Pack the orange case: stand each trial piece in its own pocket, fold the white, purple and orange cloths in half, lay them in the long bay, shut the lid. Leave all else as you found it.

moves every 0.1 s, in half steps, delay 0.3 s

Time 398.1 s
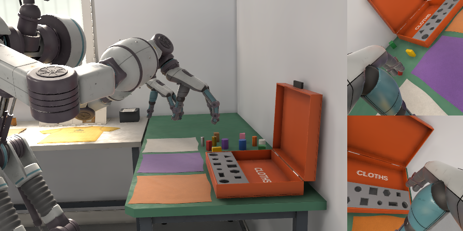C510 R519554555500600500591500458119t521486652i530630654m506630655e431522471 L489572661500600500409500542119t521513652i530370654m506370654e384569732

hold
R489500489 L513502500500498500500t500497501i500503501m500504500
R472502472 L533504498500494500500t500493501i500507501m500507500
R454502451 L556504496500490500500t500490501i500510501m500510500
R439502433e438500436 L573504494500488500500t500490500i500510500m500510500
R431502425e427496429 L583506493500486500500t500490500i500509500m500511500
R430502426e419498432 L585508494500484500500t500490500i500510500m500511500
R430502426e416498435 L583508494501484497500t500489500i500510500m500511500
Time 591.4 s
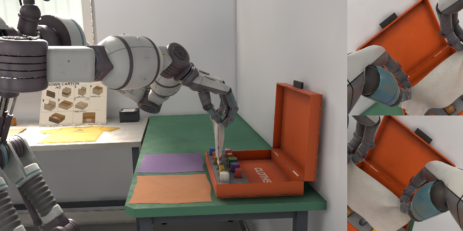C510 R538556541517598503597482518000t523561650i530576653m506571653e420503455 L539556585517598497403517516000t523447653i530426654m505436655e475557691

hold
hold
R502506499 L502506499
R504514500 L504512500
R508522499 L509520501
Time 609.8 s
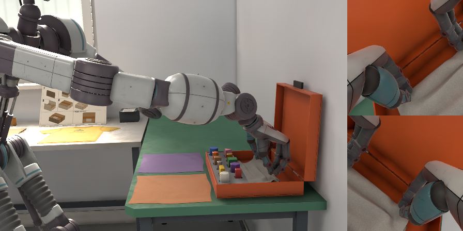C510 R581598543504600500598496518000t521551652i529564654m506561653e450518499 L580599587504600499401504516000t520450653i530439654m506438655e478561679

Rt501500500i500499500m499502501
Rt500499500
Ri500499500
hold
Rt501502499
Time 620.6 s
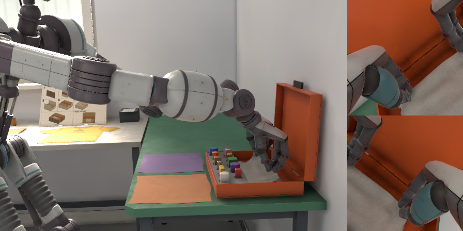C510 R580596543504600500598496518000t521550653i530565655m505563654e449516496 L580596586506600499402506516000t521450653i530438654m506438655e478560680

R487514500501500497500e493500488 L504506500498500490500
R488512502 L504504499498500490500
R492512501 L504504500498500490500
R494518500499500498500 L504508500498500490500
R500518500 L504506500498500490500
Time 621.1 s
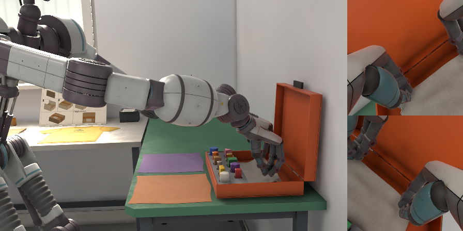C510 R577599544506600501598494518000t521550653i530565655m505563654e447518492 L582597586514599498402514516000t521450653i530438654m506438655e476561681

R504514500 L506504500498500490500
R511510500 L506506500498500490500
R513506501 L504508500499500492500
R516502503m500499500 L504508500499500492500
R517500500501500497500t501506498i500495498m500498499 L507506502498500490500
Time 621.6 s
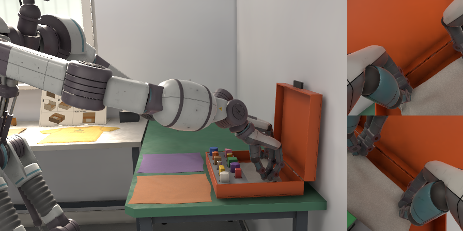C510 R576603544507600501598493518000t521550653i530565655m505563654e446520492 L583598586523597496404523516000t521450653i530438654m506438655e474563683

R517500500t502510496i499493497m501497498 L507508502498500490500
R515500501t502510497 L506508500498500490500
R516498503 L506508500498500490500
R515500501 L507506502498500490500
R513500500499500498500 L505504502
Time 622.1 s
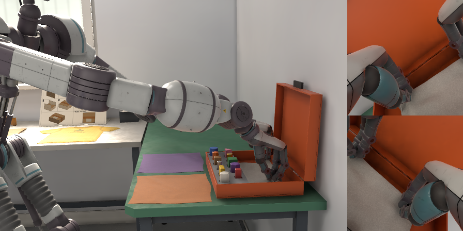C510 R580604544508600502598492518000t521551652i530564654m506562653e448521497 L585600586531595495406531516000t521450653i530438654m506438655e471566683

R508500499i500493497 L502504499499500496500
R504500500 L502504499499500496500
L500502500
hold
hold
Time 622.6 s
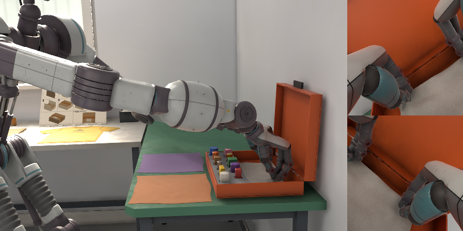C510 R584603544509600501598491518000t521552652i529565654m506562653e450522501 L587601586536593494408537515000t521450653i530438654m506438655e469568684

hold
R497496499 L496500500t502486496i499509497m501505497
R493490498t501504498i500497499m500502500 L493500498t502491497i500504498m500501498
R493486498t501496500i500505500m499508501 Lt501502499i500494500m500493499
R494486500t501490501i500510500m500508500 L498500501t500509500i500489501m500488500
R494486500t501490501m500510501 Lt500510500i500489500m500488500
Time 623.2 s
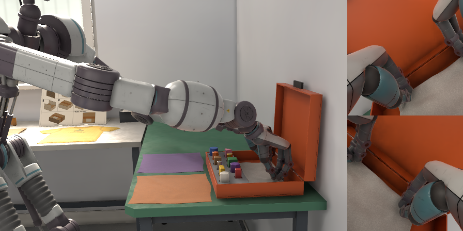C510 R583603544509600501598491518000t521552652i530565654m506562653e450522501 L586602586537593494409538515000t521450654i530438655m506438655e469568684

R493486498t500493501i500506501m500507501 Lm500493500
R493484498e499484485
R492484501
R494486500
R494488500
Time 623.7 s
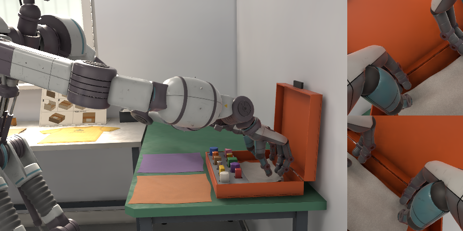C510 R582599544509600501598491518013t521541653i530575655m506575654e449519497 L586602586537593494409538515013t521459653i530426655m506425654e468568684

hold
hold
hold
hold
R496490501t500499500i500501500m500501500 L496484500t500502500i500498500m500498500
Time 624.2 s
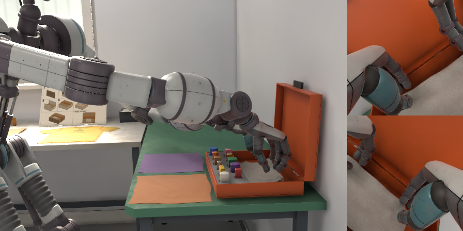C510 R580596544509600501598491518014t521541653i530575655m506575655e448517494 L586602586537593494409538515014t521459653i530425655m506424654e468568684

R492480501t500495500i500504500m500504500 L491464499t500505500i500494500m500495500e508486510
R489466498t500492500i500508500m500508500 L487442500t500508500i500491500m500492500e512478515
R483458500t500492500i500508500m500508500 L479434501t500508500i500492500m500492500e511478517
R468448512 L467432510501500502500m500495500
R453446524 L455438523501500504500
R442458539501500502500e487468464 L443456536501500508500
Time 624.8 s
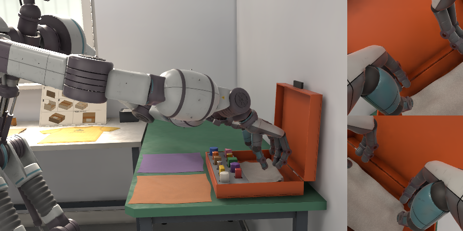C510 R579592544509600501598491518022t521537653i530579655m506579655e447514491 L584595586538592494409538515024t521464653i530420655m506420654e470566686

R435482548500500504500 L435480548503500514500
R435496554500500506500 L433496555504500516500e480472565
R439502555500500506500 L434500557502500516500
R439504553 L434502557501500515500
R439504553500500504500e496498495 L431502556503500514500
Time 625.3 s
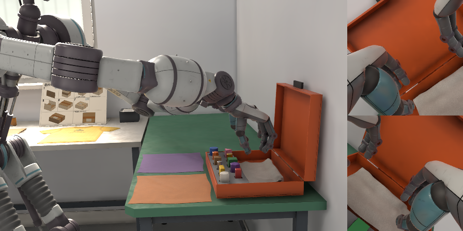C510 R566581551509600501598491518032t521532653i530584655m506585655e443507482 L571582594533594495407533516034t521469653i530415655m506415654e468561697

R439502553e499494498 L431500556503500514500
R439500553500498504500 L431500556501500515500
R439506553498500505500 L431504556502500516500
R441502552498500505500 L433502555504500516500e471442566
R439500555 L434500557503500514500
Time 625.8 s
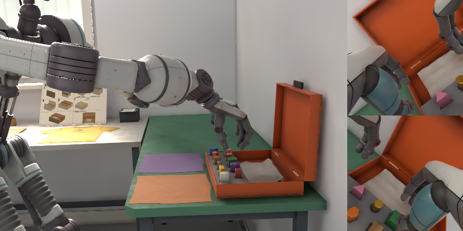C510 R550581566506600501598494518032t521532653i530584655m506585655e442507480 L553582609522597496404522516034t521469653i530415655m506415654e460553715

R439502553500500504500e505500509 L431502556503500514500
R434506552500500504500e508500510 L430506554502500516500
R432506551500500504500e506504511 L430508552502500516500
R428516546e503514507 L427514544501500515500
R425522539499500503500e500518504 L426520536502500510500
